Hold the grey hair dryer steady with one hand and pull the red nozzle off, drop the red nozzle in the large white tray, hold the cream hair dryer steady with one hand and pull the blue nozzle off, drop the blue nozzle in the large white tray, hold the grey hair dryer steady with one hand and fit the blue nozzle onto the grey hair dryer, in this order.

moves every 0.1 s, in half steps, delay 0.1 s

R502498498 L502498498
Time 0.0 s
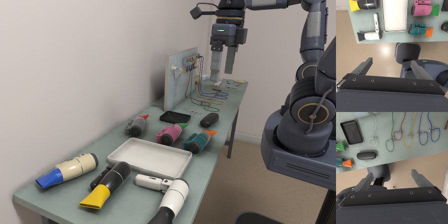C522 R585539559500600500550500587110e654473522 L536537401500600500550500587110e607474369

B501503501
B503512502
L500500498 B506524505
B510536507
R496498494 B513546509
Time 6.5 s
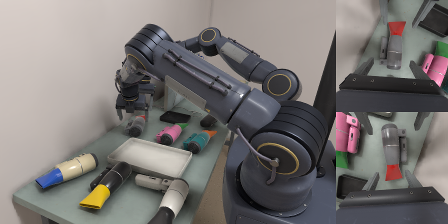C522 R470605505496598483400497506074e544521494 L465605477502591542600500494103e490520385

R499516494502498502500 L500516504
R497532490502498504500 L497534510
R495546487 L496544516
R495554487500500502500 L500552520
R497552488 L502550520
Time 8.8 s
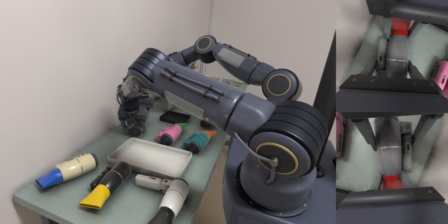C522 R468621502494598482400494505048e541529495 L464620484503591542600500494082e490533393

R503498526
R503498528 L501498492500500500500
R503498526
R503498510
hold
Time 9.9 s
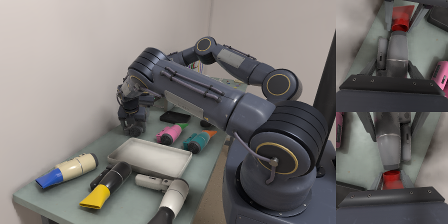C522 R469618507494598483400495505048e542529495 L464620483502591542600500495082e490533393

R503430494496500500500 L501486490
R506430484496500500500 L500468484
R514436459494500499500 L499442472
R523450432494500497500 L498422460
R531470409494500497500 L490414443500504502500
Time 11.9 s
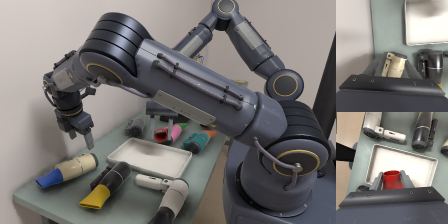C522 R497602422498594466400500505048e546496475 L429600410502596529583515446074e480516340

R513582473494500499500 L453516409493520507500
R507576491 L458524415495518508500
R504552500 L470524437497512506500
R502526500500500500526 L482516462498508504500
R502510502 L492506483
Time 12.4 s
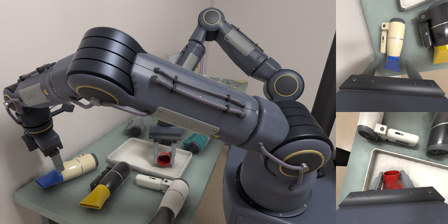C522 R499620416498593463400500505048e537506474 L417605390500597526573517434074e479522333

R502504502
hold
L504498500
hold
hold
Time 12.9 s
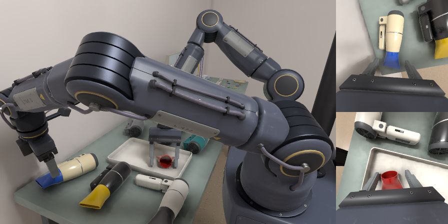C522 R500621416499593463400501505074e537506474 L417605388500597525572517433074e479522333

L502498500
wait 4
R504500502 L504498502
hold
L504498502
hold
hold
R503486506 L504496500500500502500
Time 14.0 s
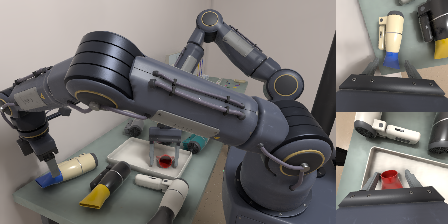C522 R500621417499593463400501505074e537506474 L417606388500597525572517433074e479522333

R503468512 L504494498498500502500
R504440524 L504496498498500502500
R499420532500502502529
R477412530500508502500 L502498500
R450424517500516502500
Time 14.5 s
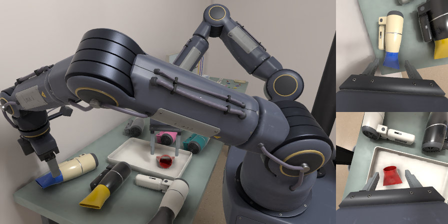C522 R499608422497593463400500507074e547498478 L417605388499597524572517433074e479521333

R418452498498524502500
R401480482498530504500
R392496475499534506500
R388498474499534506500
R392498475499534506500
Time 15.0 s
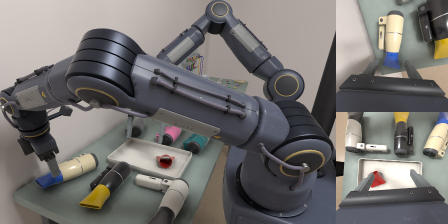C522 R476599420486592464405497530103e539500470 L417605388499597524572517433074e479521333

R390498475499534506500
R392502477499534506500
R392508479499534506500
R397518483499532506500
R409526489499528506500
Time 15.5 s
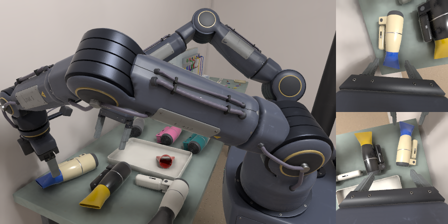C522 R447600414473591470418494557103e527510455 L417605388499597524572517433074e479521333

R430526495499522506500
R456520498500516504500
R482510500
R496504500500502502500
hold
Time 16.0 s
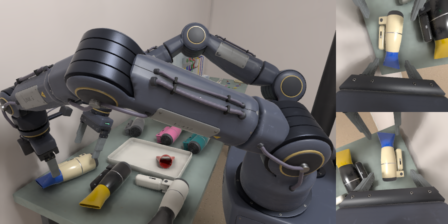C522 R434605412466590474427493568103e521518449 L417605388499597524572517433074e479521333

hold
hold
R500504500 L502506504
R496514498 L503516506
R491530493 L503532510
R485542490 L503544514
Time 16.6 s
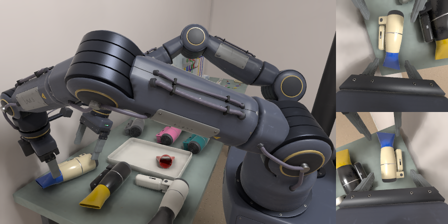C522 R433608412466590474427492568103e520521448 L417608389499597524572517433074e478523334

R483548488 L504550517
R485546488 L504548517
R489534489 L503538512
R495522493500500500460 L503526508502500500460
R498510498500500500460 L502510502502500500460
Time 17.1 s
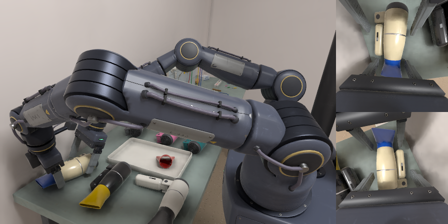C522 R429619409466590474427493568103e516531444 L417619393499597524572517433074e476529337

R500504500500500500460 L504504500500500500460
L502498502
R502498500498500500460 L502498502500500502460
R504498500500500500490 L502498502500500502490
R504498500500500502490 L502498500500500500490
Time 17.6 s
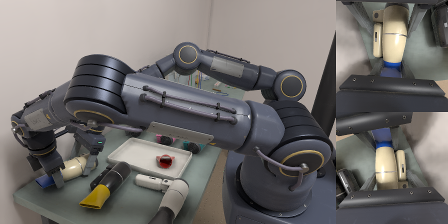C522 R428620409467590473427493568082e516533444 L417620393499597525572518433048e476530336

R504498500500500502490 L502498500500500500490
L502498500498500500490
hold
hold
hold
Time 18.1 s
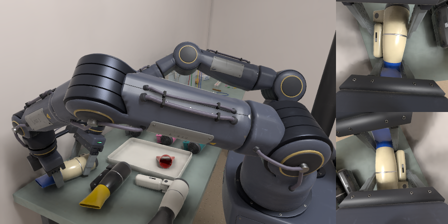C522 R428620409466590474427493568082e516532444 L417621393499597525572518433048e476530337

hold
L500498496
L499498494
L493498489
L489498485
L484498480
L482498478
L482498480
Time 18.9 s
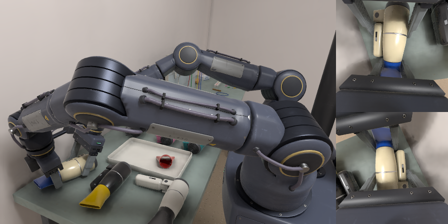C522 R428620408466590474428493569082e516532443 L416621391500597525571517432047e475531336

L493498493500500500490
L500498498500500500490
L504498500500500500490
L504498500500500500490
hold
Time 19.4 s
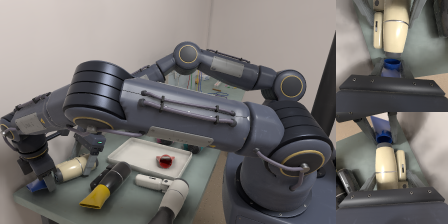C522 R428620409466590474427493568082e516532444 L413621389499597524572517433045e475532336

hold
hold
R502498500500500500521 L502488502500496500500
L502474502502490500500
L502456500504480502500e507474487
R504496502 L502440500504472502500
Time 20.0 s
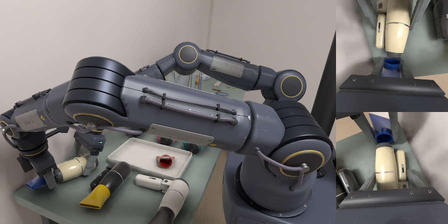C522 R428620409467591474427493568099e516532444 L413616389497597525577518438045e476529334

R508484505 L504432502504468500500
R513466511 L507430507504466498500
R524440519 L516440516504464500500
R535418528500502500500 L526454523504462500500
R548414541498508502500 L541470532506462501500
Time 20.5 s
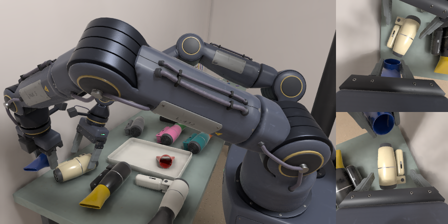C522 R432609412466590474428493569103e520521448 L416601391489596527592521466045e482515333

R561426556498518502500 L550482541506462501500
R569454569498528502500 L559492548504462500500
R571480574498534502471 L561496548504462500500
R570496578496538502500 L561498548506462501500
R570498578496540502500 L561498549506462501500
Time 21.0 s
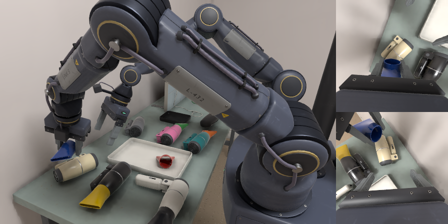C522 R449599429458589481447493584103e534500457 L430599403479594526598522499045e489501340

R571498576498538502500 L561498549504462500500
R571498576498538502500 L563498549504462500500
R571498576498538502500 L561496549504462500500
R572500578498540502500 L563498549506460501500
R573500576498540502500 L561498549504462500500
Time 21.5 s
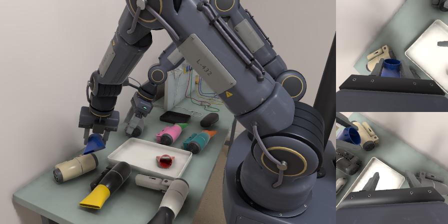C522 R467599449452588494479495598074e546488457 L445599415470593521592522533045e499491357

R571498576498540502500 L562498547504462500500
R569498575498538502500 L562498547504462500500
R572498578498538502500 L563498549506460501500
R574500578498538502500 L562500547506460501500
R573502574498538502500 L558504542506462501500e554500566
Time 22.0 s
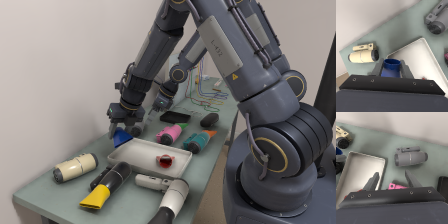C522 R485599469451587509514498599074e555481456 L461599428464592514575520563045e514486378

R573506574498538502500 L552514538504462500500
R569510571498536502500 L545526531504462500500
R553510554498526502500 L532544521506462501500
R535508534498518500500 L519558512506464501500
R518504516 L510566505504470500500
